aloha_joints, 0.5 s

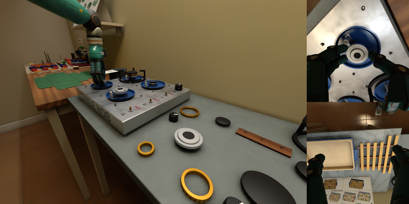R joints -15 89 56 125 -70 115 125, 238 -435 274, 0 0 -100, 0 100 0, 126, tips 0 -75 146, 12 74 147, -12 74 147. L joints 68 96 -81 70 -70 72 37, 394 632 86, -2 -1 -100, 64 76 -2, 38, tips 0 28 145, 12 -27 147, -12 -27 147. Torso joints 477. Base. Head 45 26. Camera 173 65 241, 63 64 -44, 71 -71 0
[1.184, 1.674, -1.405, 1.226, -1.223, 1.256, 0.644, 0.30, 0.000, 0.028, 0.145, 0.012, -0.027, 0.147, -0.012, -0.027, 0.147, -0.267, 1.554, 0.979, 2.189, -1.220, 2.005, 2.186, 1.00, 0.000, -0.075, 0.146, 0.012, 0.074, 0.147, -0.012, 0.074, 0.147, 0.477, 0.000, 0.000, 0.000, 0.787, 0.453]

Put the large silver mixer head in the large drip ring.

[1.236, 1.718, -1.376, 1.308, -1.250, 1.320, 0.711, 0.64, 0.000, 0.052, 0.145, 0.012, -0.051, 0.147, -0.012, -0.051, 0.147, -0.267, 1.553, 0.979, 2.188, -1.220, 2.006, 2.186, 1.00, 0.000, -0.075, 0.146, 0.012, 0.074, 0.147, -0.012, 0.074, 0.147, 0.477, 0.000, 0.000, 0.000, 0.784, 0.453]
